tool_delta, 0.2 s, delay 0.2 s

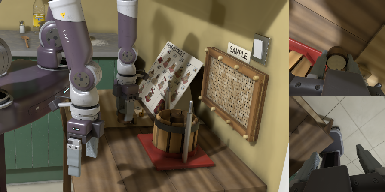R -118 482 864, 0 100 0, -26 0 -96, 94. L -34 522 1291, 0 100 1, -55 -1 84, 46. Base. Camera 624, 2 33 94, 100 -7 0

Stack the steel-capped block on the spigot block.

R500500500 L506390456501500539490 B500500500
